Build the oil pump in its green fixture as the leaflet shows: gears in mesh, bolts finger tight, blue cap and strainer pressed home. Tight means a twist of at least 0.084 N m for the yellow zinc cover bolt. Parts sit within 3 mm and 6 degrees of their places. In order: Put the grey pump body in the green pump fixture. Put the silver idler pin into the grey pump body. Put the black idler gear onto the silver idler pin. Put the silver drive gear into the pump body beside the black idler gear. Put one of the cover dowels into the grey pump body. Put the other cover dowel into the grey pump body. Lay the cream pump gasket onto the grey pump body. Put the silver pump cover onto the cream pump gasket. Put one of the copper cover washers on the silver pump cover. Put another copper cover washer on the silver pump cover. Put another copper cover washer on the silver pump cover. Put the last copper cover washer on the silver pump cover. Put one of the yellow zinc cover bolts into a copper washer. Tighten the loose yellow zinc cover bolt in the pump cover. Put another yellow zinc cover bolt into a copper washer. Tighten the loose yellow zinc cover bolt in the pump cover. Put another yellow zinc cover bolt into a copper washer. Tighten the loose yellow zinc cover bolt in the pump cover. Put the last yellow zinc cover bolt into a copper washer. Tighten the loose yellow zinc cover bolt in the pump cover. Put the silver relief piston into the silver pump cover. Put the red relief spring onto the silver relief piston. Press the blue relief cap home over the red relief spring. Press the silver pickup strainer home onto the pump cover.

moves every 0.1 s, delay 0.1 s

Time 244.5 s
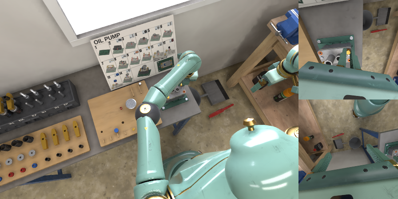C570 R622685332500600500408500462110e684640296 L538720350500600499600500494012e495662292

L500500499500555500500
L500500499500551500500
L500500499500532500500e500500500
L500500499500511500500
hold
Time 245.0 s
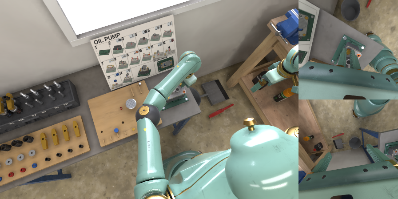C570 R622685332500600500408500462110e684640296 L538720350500600500558500418012e495664292

hold
L500500499500492500514
L500500499500482500507
L500500499500467500500
L500499500500453500500
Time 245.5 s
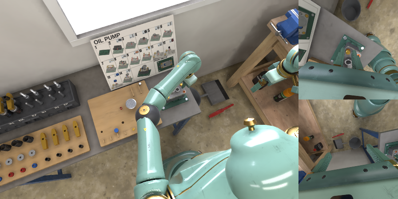C570 R622685332500600500408500462110e684640296 L538721350500600500567500426019e495664292

L500499500500446500500
L501499500500444500500
L500499500500444500500
L499499500500445500500e498491502
L499500500500445500500
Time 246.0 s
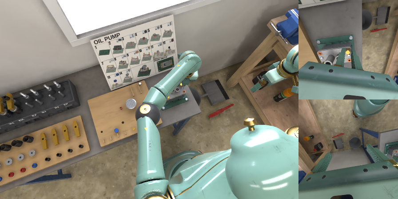C570 R622685332500600500408500462110e684640296 L538720350500600499599500513019e495662292

L500500500500446500500
L500499499500445500500
L500499499500445500500
L500499500500446500500
L500499500500446500500e500490502
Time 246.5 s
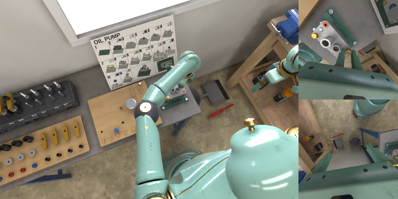C570 R622685332500600500408500462110e684640296 L538720350501600499539500592019e494658293

L500499499500446500500
L499499499500446500500
L500500499500445500500
L500500500500445500500
L500499500500446500500
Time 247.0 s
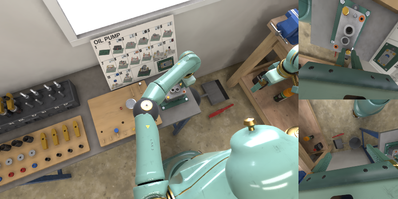C570 R622685332500600500408500462110e684640296 L538720350501600500442500581019e494654294

L500499499500445500500e501489501
L500499499500445500500
L500499499500445500500
L500499499500445499500
L500500499500445499500
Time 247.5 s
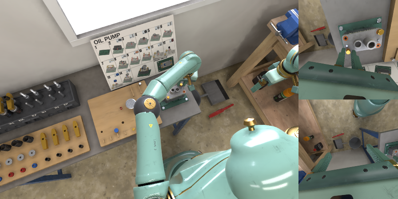C570 R622685332500600500408500462110e684640296 L538720350500600500400500492019e495649294

L499500500500445500500e505488501
L500499500500448500500
L500499500500460500500
L500499499500474500488
L500499499500491500500
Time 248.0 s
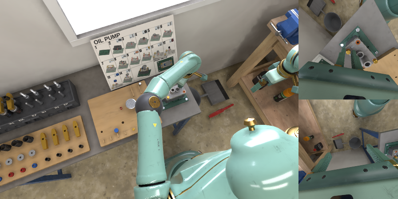C570 R622685332500600500408500462110e684640296 L538720350501600500448500415019e497644294

L500499499500505500500
L500500499500517500500
L500500499500528500500
L500500499500540500500
L500500500500550500500
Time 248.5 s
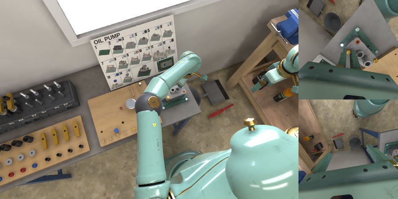C570 R622685332500600500408500462110e684640296 L538720350500600500436500423012e496645294

L500500500500554500500e498508500
L500500500500555500500
L500500500500555500500
L500500500500555500500
L500500500500555500500
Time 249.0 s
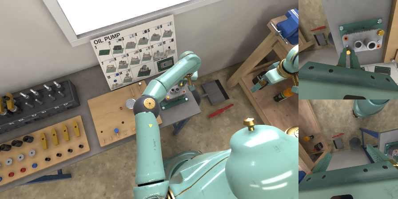C570 R622685332500600500408500462110e684640296 L538720350501600500402501521012e494651294

L500500500500555500500
L500500500500555500500e501506499
L500500500500555500500
L500500500500555500500
L500500500500555500500
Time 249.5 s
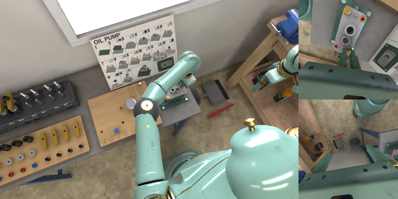C570 R622685332500600500408500462110e684639296 L538720350501600500458501591012e494655293

L500500500500554500500
L500500500500555500500
L500500500500555500500e501504500
L500500500500555500500
L500500500500556500500
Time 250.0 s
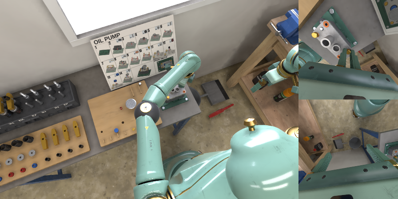C570 R622685332500600500408500462110e684640296 L538720350501600499555501583012e495659293

L500500500500556500500
L500500500501554500500
L500500500500554499500
L500500500500555499500
L501500500500555500500e500502498
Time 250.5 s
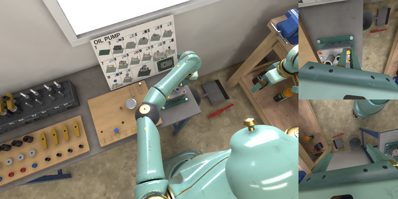C570 R622685332500600500408500462110e684640296 L538721350500600499600500494012e495662292

L501500500500555500500
L500500500500551500500
L500500500500532500500
hold
hold
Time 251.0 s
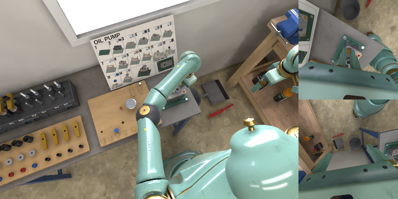C570 R622685332500600500408500462110e684640296 L538721350500600499559500419012e496664292

hold
L501500500500492499514
L501500500500482499507
L500499499500467500500
L500499499500453501500
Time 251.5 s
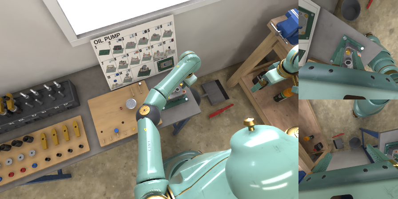C570 R622685332500600500408500462110e684640296 L538721350501600499568499426019e496664292

L500499500500446500500
L500500500500445500500e498492501
L499500500500445500500
L499499500500445501500
L500499499500445500500
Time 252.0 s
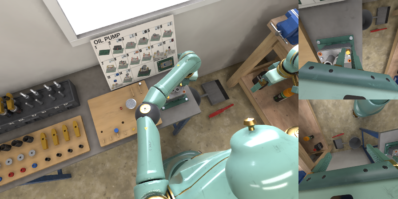C570 R622685332500600500408500462110e684640296 L538721350501600499597500523019e495661293

L500499500500445500500
L500500500500445500500
L500500499500446500500
L500499499500446500500e498490502
L500499500500445500500
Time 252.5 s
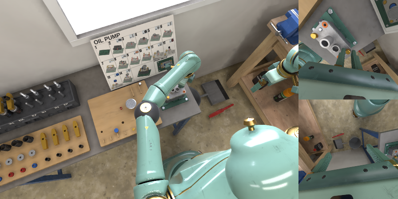C570 R622685332500600500408500462110e684640296 L538721350501600499540500592019e494659293

L500499500500446500500
L499499499500445500500
L499499499500445500500
L500499499500445500500
L501500499500446500500e502490501
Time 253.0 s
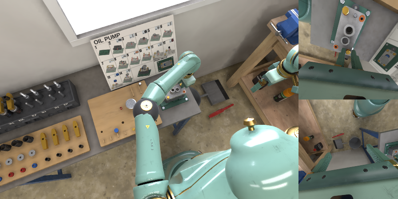C570 R622685332500600500408500462110e684640296 L538720350501600500442500581019e494654294

L500500499500445500500
L499499500500445500500
L500499499500445499500
L500499500500446499500
L500500499500446500500e503489501
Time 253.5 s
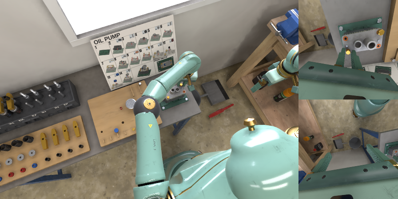C570 R622685332500600500408500462110e684640296 L538720350501600500400501492019e495650294

L500499499500445500500
L500499499500447500500
L500499500500460500500
L500499500500474500488
L500499500500491500500
